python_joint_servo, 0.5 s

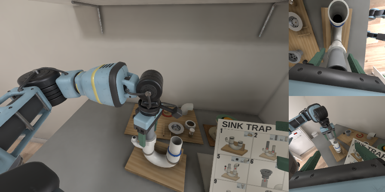R joints 72 48 -19 125 -78 69 -11, 442 -138 341, 23 89 -40, 96 -27 -4, 110. L joints 120 40 -88 112 -85 93 -22, 455 160 182, 0 1 -100, -100 8 0, 72. Torso joints 418. Base. Camera 187 41 546, 75 38 -55, 45 -89 0
right.servo_j([1.257, 0.841, -0.327, 2.184, -1.357, 1.210, -0.200])
right.gripper.move(0.110)
left.servo_j([2.088, 0.695, -1.541, 1.957, -1.490, 1.628, -0.385])
left.gripper.move(0.072)
torso.move(0.418)
base.move(0.000, 0.000, 0.000)

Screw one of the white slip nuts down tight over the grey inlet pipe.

right.servo_j([1.241, 0.842, -0.328, 2.185, -1.359, 1.206, -0.208])
left.servo_j([2.094, 0.692, -1.566, 1.953, -1.487, 1.612, 0.722])
torso.move(0.421)
